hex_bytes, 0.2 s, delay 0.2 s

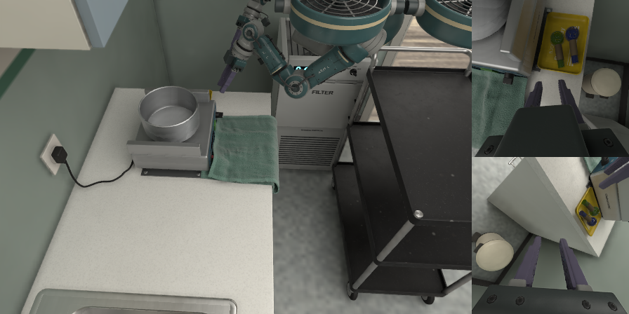R -6 806 1165, -41 77 -49, -66 -62 -42, 33. L -52 794 949, -46 88 -12, -21 2 98, 29. Camera 1796, 0 79 62, 100 0 0

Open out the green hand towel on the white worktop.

8A484280E8107CC96C9507A56F57A47E27EB823A2B
